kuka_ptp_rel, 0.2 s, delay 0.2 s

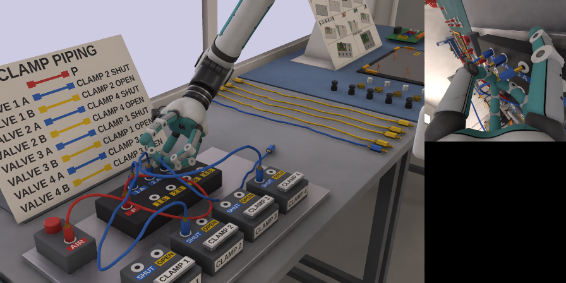R joints -5 63 83 67 65 106, 614 263 88, -13 82 -55, -89 -35 -30, 2, tips 0 -8 133, 89 -29 145, 6 8 133, -6 7 133, -89 -29 145. Torso joints 802. Base. Camera -2 843 558, 57 -69 -45, -77 -64 -1

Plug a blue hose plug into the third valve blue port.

PTP_REL {A1 0.38, A2 0.25, A3 -0.58, A4 -0.42, A5 0.33, A6 0.26}
GRIP(0.0)
